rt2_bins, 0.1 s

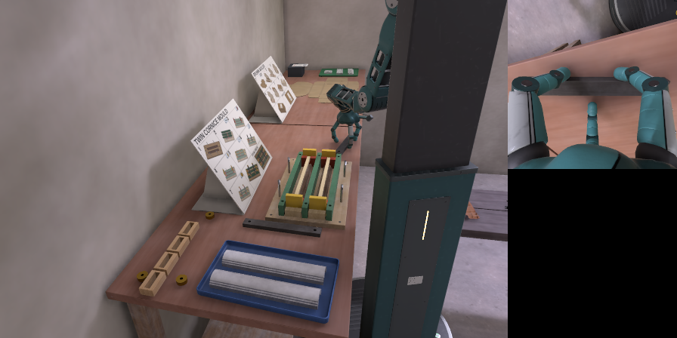R 483 19 18, 0 0 -100, -44 90 0, 76, tips 0 -47 152, 40 23 153, -40 23 153. Base. Camera -958 499 701, 88 -3 -47, -8 -99 -8

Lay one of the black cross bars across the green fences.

0 128 128 128 128 128 128 123 128 128 128 128 128 128 128 128 128 128 128 128
